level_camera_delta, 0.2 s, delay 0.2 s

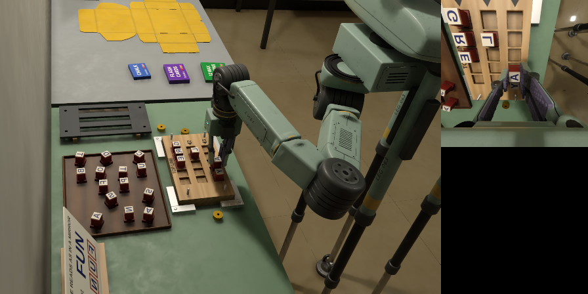R 102 804 929, 0 100 0, 96 0 27, 20. Base. Camera 879, 9 63 77, 99 -14 0

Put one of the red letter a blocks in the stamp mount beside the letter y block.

R500510500500500500492 B500500500
